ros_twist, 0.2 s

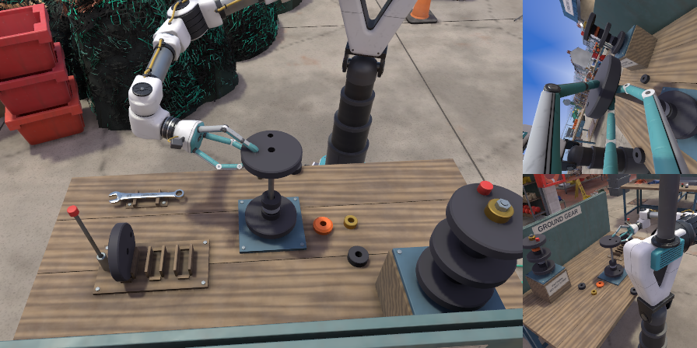R 578 -217 286, 4 99 -15, -9 -15 -98, 14, tips 0 -28 198, 4 4 199, -3 5 198. Base. Camera 1242 9 971, -65 -20 -73, -28 96 -1

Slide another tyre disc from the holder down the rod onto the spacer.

twist: {linear: {x: 0.000, y: 0.002, z: -0.134}, angular: {x: 0.00, y: 0.00, z: 0.00}}
gripper: {position: 0.042}
thumb: {thumb_x: 0.000, thumb_y: 0.000, thumb_z: 0.000}
index: {index_x: 0.000, index_y: 0.000, index_z: 0.000}
middle: {middle_x: 0.000, middle_y: 0.000, middle_z: 0.000}
cmd_vel: {linear: {x: 0.000, y: 0.000}, angular: {z: 0.00}}
